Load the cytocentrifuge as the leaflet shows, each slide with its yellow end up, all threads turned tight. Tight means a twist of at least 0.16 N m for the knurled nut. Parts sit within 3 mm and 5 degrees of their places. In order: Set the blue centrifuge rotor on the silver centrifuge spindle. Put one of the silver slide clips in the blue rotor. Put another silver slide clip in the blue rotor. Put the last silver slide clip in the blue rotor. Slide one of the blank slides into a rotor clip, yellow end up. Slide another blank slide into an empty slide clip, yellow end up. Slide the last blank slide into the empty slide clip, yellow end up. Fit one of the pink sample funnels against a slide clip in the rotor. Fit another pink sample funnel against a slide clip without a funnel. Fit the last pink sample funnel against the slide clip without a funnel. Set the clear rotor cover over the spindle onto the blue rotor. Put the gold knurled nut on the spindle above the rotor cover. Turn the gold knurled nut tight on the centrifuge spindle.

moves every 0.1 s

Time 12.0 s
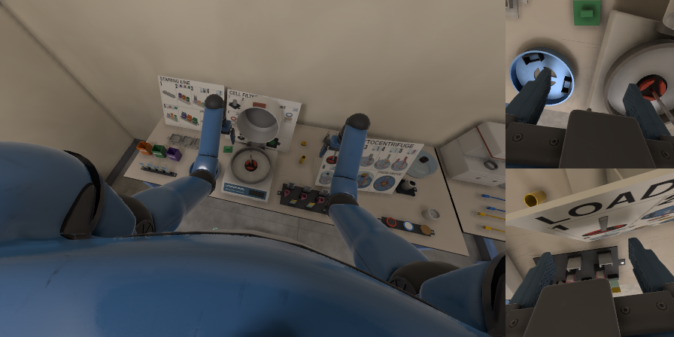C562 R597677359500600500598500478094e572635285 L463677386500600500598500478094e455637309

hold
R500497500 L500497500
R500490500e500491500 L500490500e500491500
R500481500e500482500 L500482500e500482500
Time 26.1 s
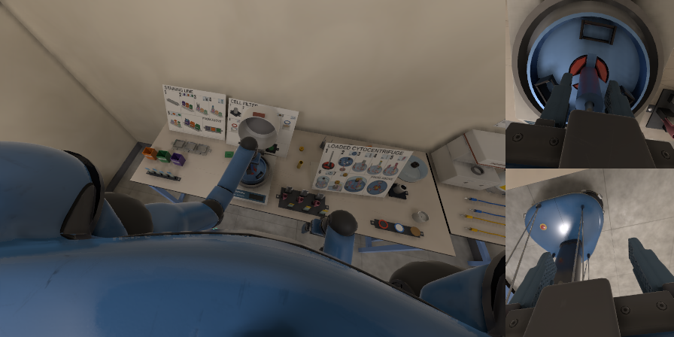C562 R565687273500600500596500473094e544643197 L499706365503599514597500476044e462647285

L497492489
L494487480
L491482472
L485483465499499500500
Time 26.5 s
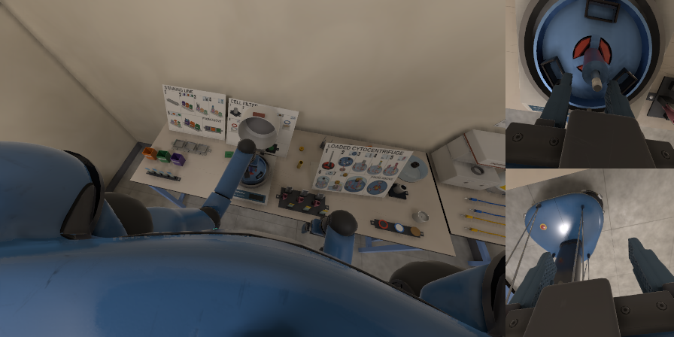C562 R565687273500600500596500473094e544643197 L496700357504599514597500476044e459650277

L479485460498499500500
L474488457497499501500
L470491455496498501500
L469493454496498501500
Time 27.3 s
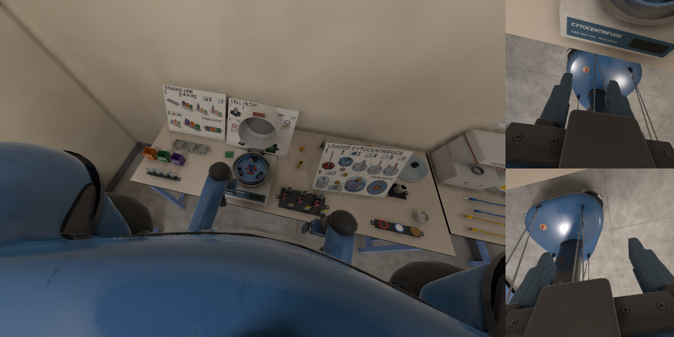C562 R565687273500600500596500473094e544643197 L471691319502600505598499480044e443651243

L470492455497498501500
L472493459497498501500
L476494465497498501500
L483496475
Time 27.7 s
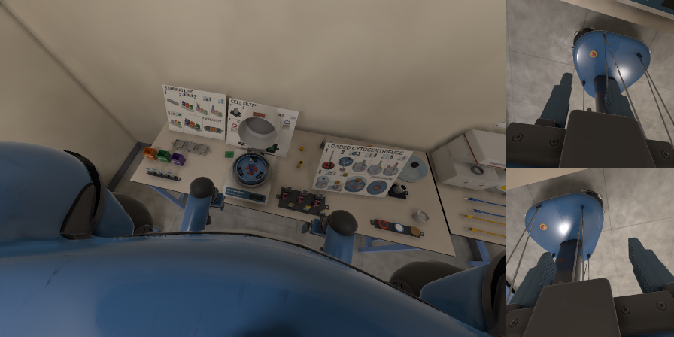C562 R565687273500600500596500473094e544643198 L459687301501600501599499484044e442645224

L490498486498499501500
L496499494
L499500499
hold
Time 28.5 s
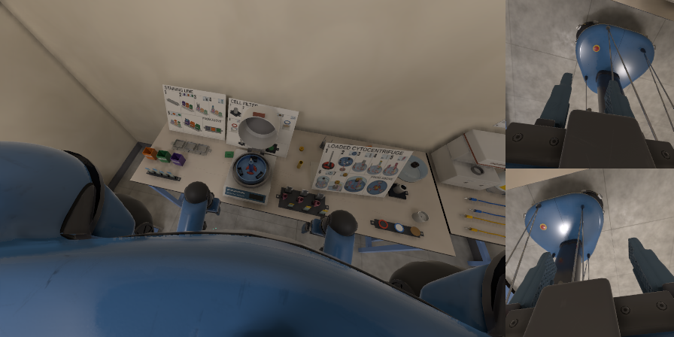C562 R565687273500600500596500473094e544643197 L456687297500600500599500484044e443643220

B502510519
B504519536
B505525547
B505526549
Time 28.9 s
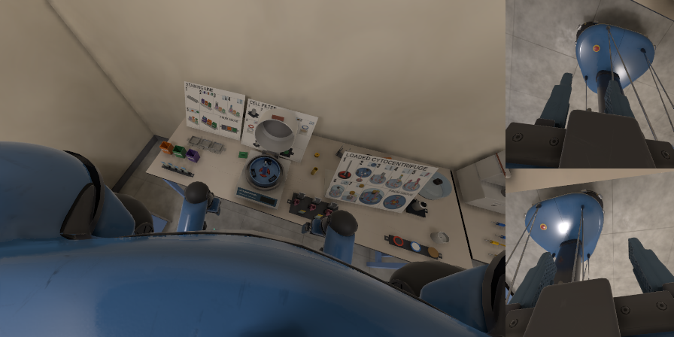C562 R564687273500600500596500473094e544643196 L455687297500600500599500484044e443643221

B505521541
B503512524
hold
R507501496 L507497496
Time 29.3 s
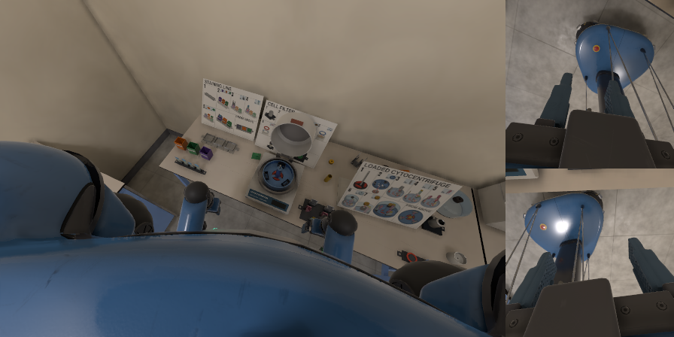C562 R565686273500600500596499473094e546643197 L457687297501600499599499484044e444643219

hold
hold
hold
hold
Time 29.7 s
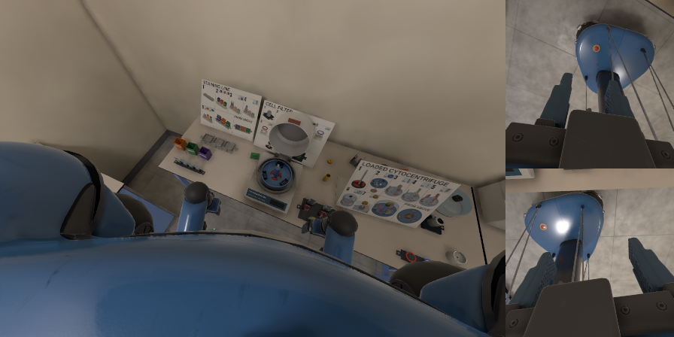C562 R565687273500600500596500473094e544643197 L456687297500600500599500484044e442643220

hold
hold
hold
hold
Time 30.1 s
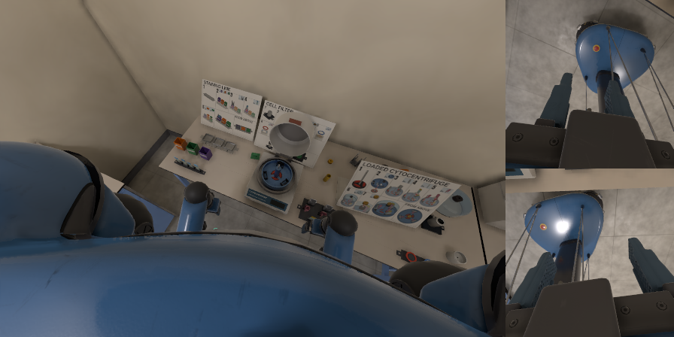C562 R565687273500600500596500473094e544643198 L456687297500600500599500484044e442643220

R503504507500501500497
R504509517500501500489
R508515530500502500500
R514521540500503500486
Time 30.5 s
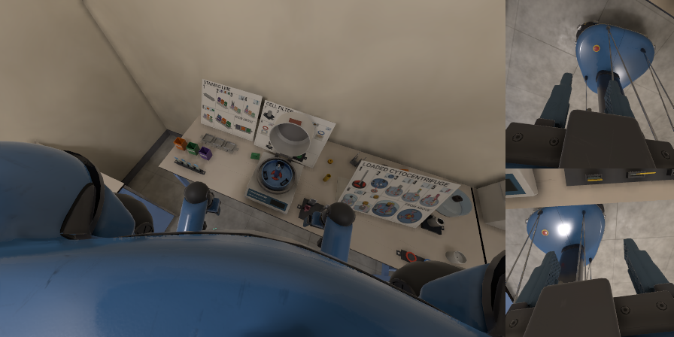C562 R569692283500600500596500471077e546646205 L456687297500600500599500484044e443643220

R517524544500504500500
R518525545500504500492
R517525545500504500500
R516524545501504500492
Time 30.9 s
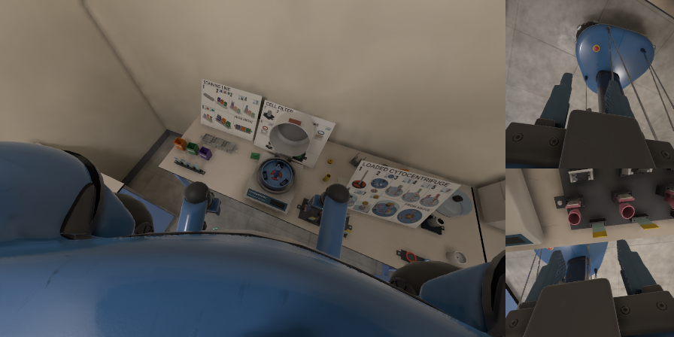C562 R576704303499600499594500465060e551652225 L456687297500600500599500484044e442643220

R516524546501504500500
R515524544500504499497
R511524533
R508523521501501500500
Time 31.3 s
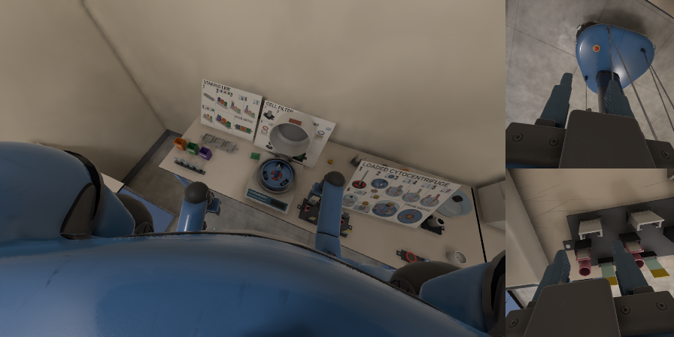C562 R582715319500600499592500461056e557652242 L456687297500600500599500484044e443643219

R504517510
R501509502
R499504500
hold
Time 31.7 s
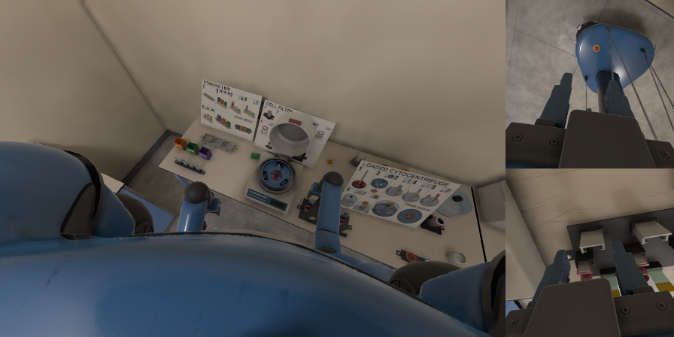C562 R583719321500600500592500461056e558652246 L456687297500600500599500484044e443643220

R500500500
hold
R500501500500500500497
R500506499500501500500
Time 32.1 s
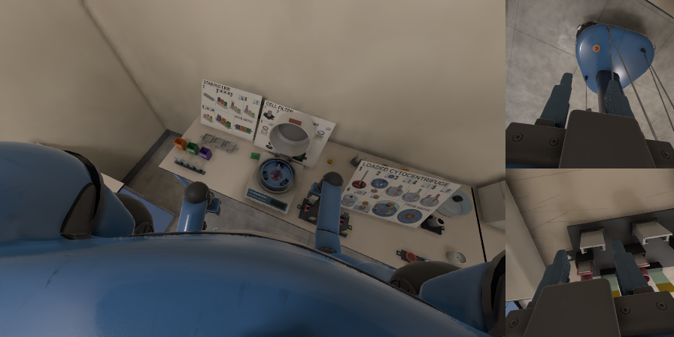C562 R583719321500600500592500460056e558652245 L456687297500600500599500484044e443643220

R500512498500501500493
R501517497
R501519497
R501515498500501500500
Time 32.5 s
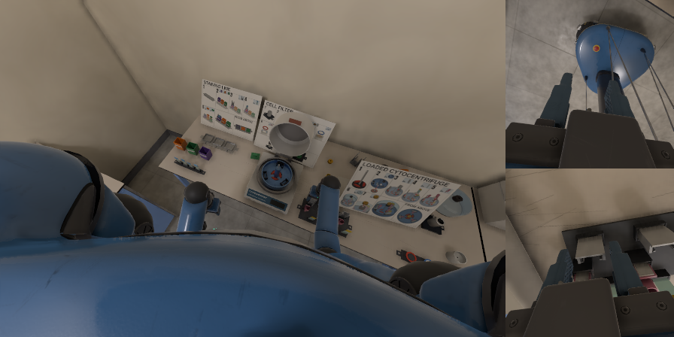C562 R583727320500600500591500460049e558652246 L456687297500600500599500484044e443643220

R500509499501501500493
R500504499
R500501499500500500493
hold
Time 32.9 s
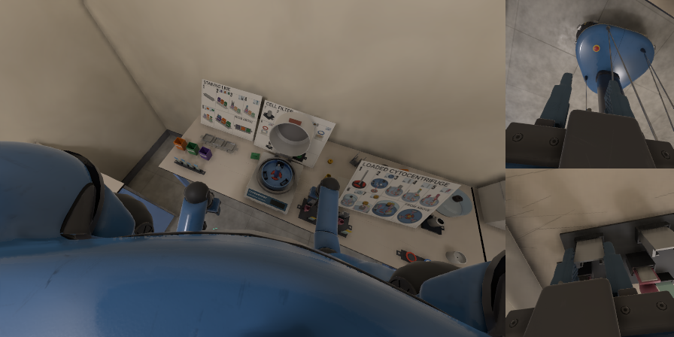C562 R583729320500600500591501459035e558652246 L456687297500600500599500484044e443643220

R500500500500500500493
hold
R500499500
R500494500
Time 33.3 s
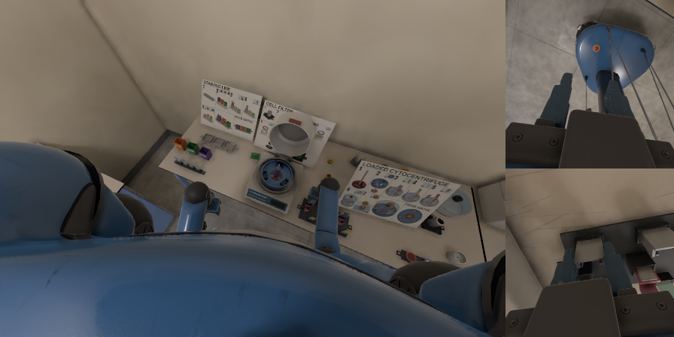C562 R583728319500600500591501459034e558652246 L456687297500600500599500484044e443643220

R500487500
R497476504
R493465509
R488458517
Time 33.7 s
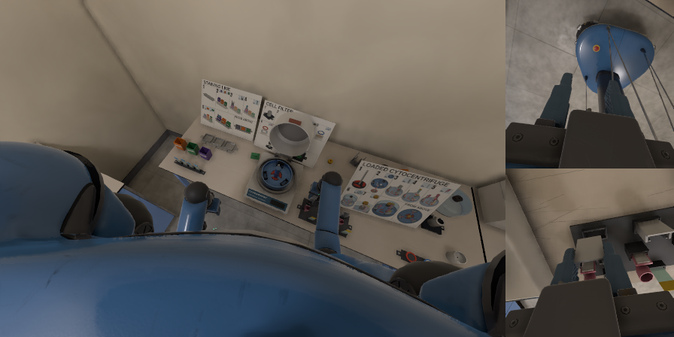C562 R581716322500600501591501459034e558652245 L456687297500600500599500484044e443643220

R484455525
R480459530
R476466532
R471477535
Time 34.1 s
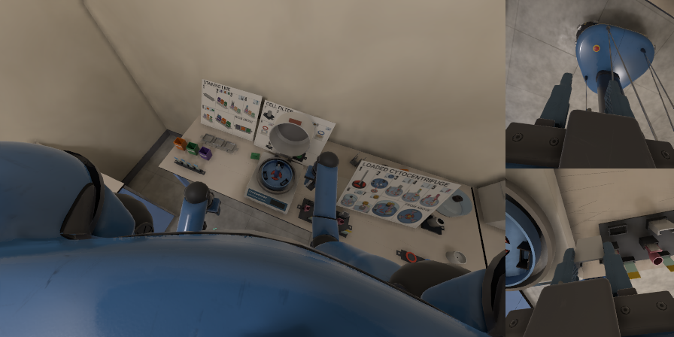C562 R571699336500600500591500459034e558650255 L456687297500600500599500484044e443643220

R466486538
R463493540500500500500
R461498542
R460500542
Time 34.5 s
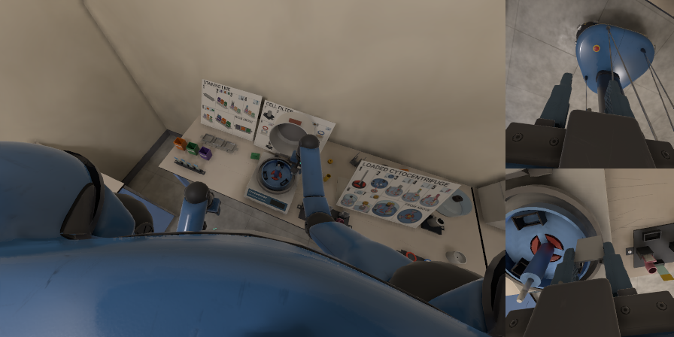C562 R555697354500600500591500459034e555644272 L456687297500600500599500484044e443643220

R461500541
R468502535
R476504526
R486506514
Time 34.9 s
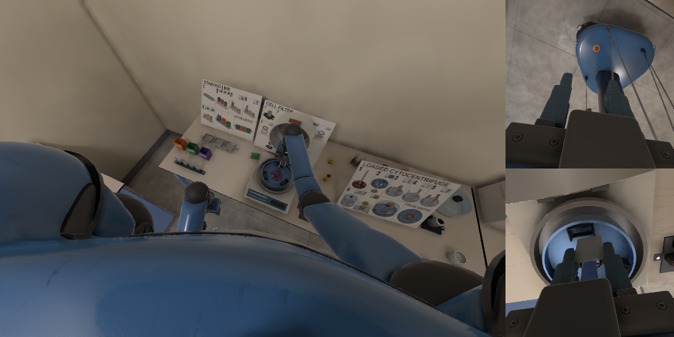C562 R542698368500600500591500459034e550635288 L456687297500600500599500484044e443643220

R496506504
R500504500
hold
hold
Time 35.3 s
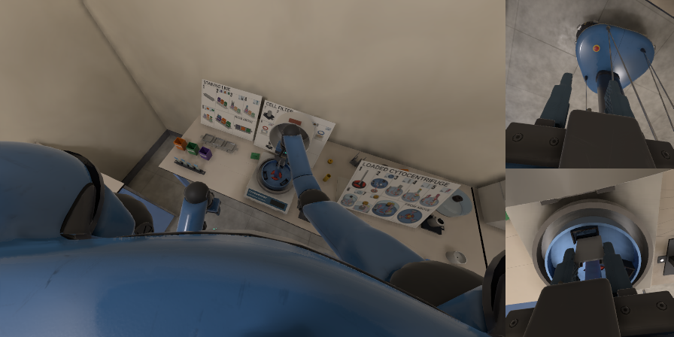C562 R542700369500600500591500459034e549634289 L456687297500600500599500484044e442643220

hold
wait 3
R500499500
hold
hold
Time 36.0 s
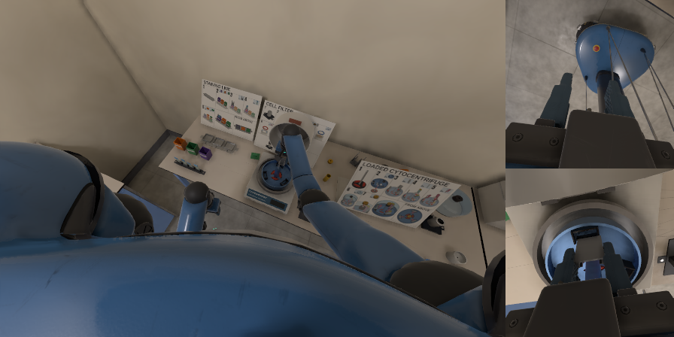C562 R542700369500600500591500459034e549634289 L456687297500600500599500484044e443643220

hold
R499501501
R499502502
R499503502
R498503503500499500500
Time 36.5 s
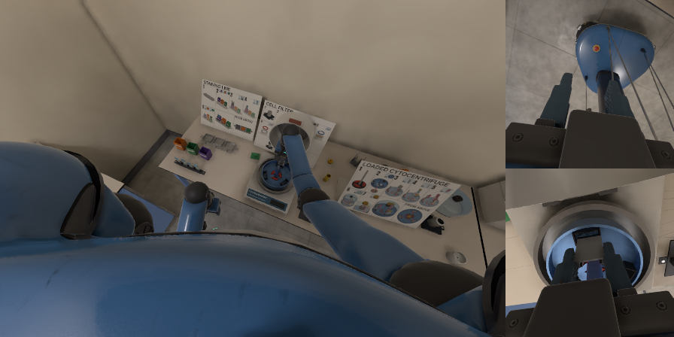C562 R541701369500600500591500459034e549634290 L456687297500600500599500484044e443643220

R498503503
R499504501
R500505500
R500506500
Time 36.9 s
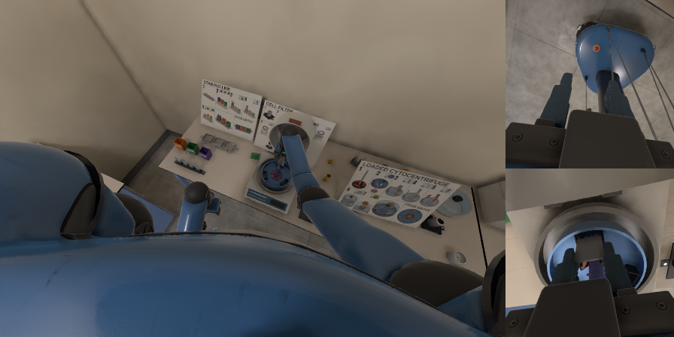C562 R541703370500600500592500460034e549633291 L456687297500600500599500484044e443643220

R500506500
R500505500
R500505500
R500505500
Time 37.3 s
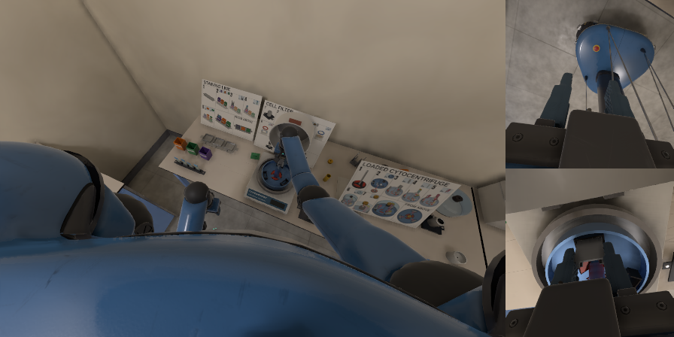C562 R541705370500600500592500460034e549632292 L456687297500600500599500484044e443643220

R500505500
R500505500
R500504500
R500504500
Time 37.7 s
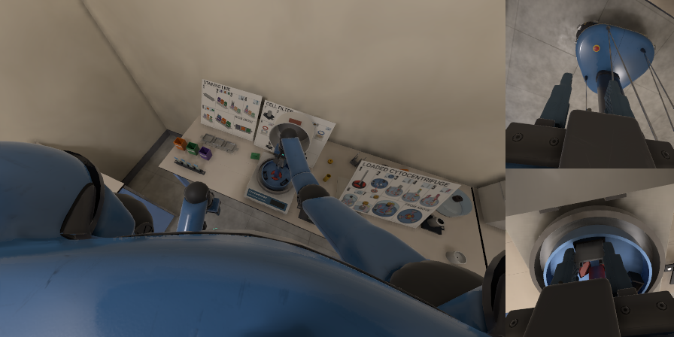C562 R541708370500600500592500460034e549632292 L456687297500600500599500484044e443643220

R500504500
hold
R500500500
hold
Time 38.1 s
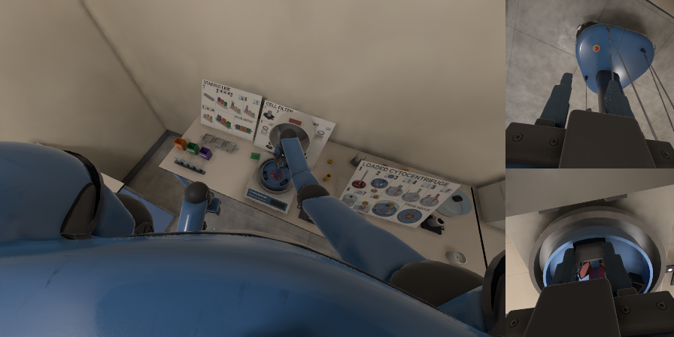C562 R541708371500600500592500460034e549632293 L456687297500600500599500484044e443643220

hold
hold
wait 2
R500500500499500500510
hold
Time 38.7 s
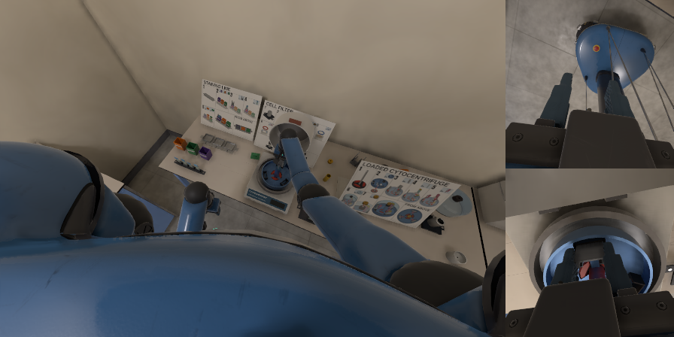C562 R541708371500600500592500460034e549631293 L456687297500600500599500484044e443643220

R500500500500500500500
hold
hold
hold
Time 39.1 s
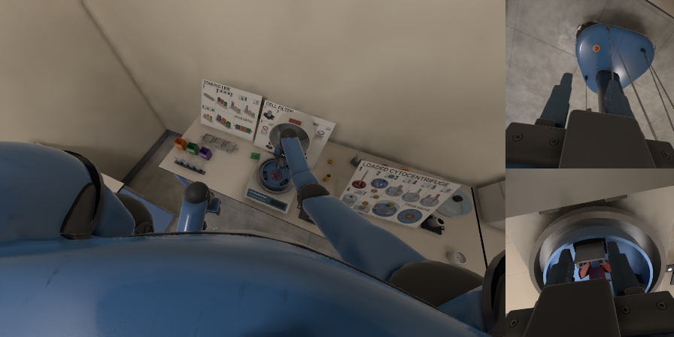C562 R541708370500600500592500460044e549631293 L456687297500600500599500484044e443643220

R500496500
R500489500
R503481497
R509475493
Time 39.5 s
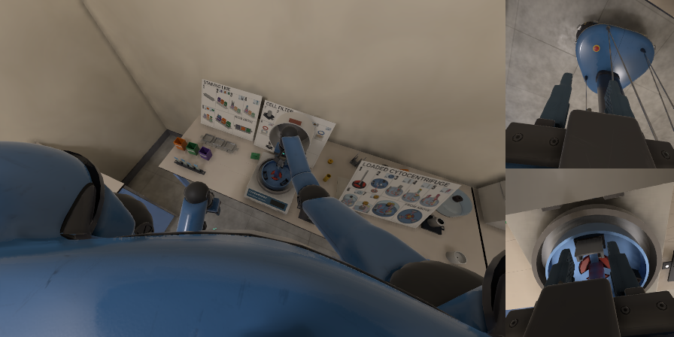C562 R541704370500600500592500460044e549633291 L456687297500600500599500484044e443643220

R520479484500500500509
R533488474
R541498466499500500512
R544505463
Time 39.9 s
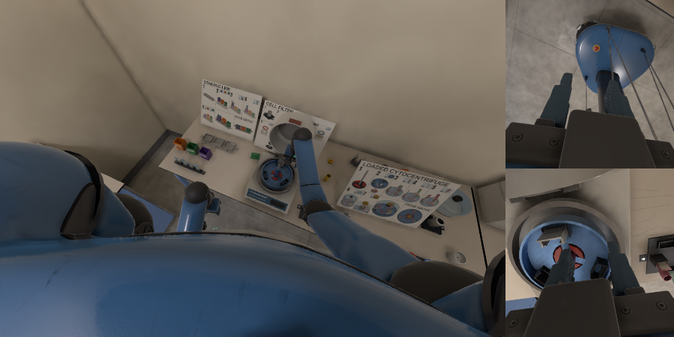C562 R554698360500600500592500460048e554641280 L456687297500600500599500484044e443643220

R544510461
R542512459
R541513459
R540514460
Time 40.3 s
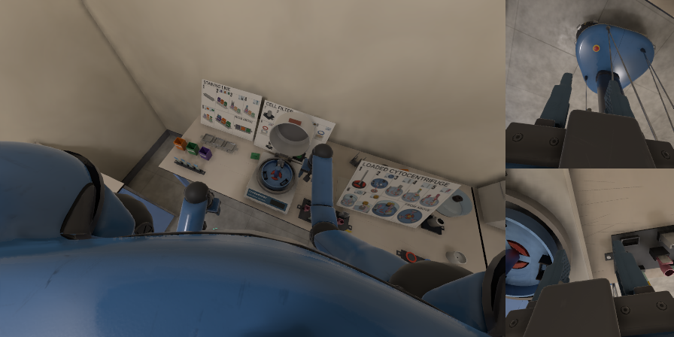C562 R573703342499600500592500460056e559648263 L456687297500600500599500484044e443643220

R540514460
R541514460
R541514460
R541514459
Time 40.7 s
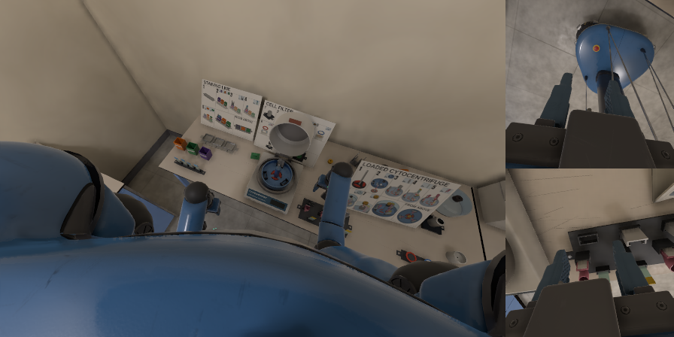C562 R590709324499600500592501460056e560651250 L456687297500600500599500484044e443643220

R536515464
R527517473
R516517484
R507513493
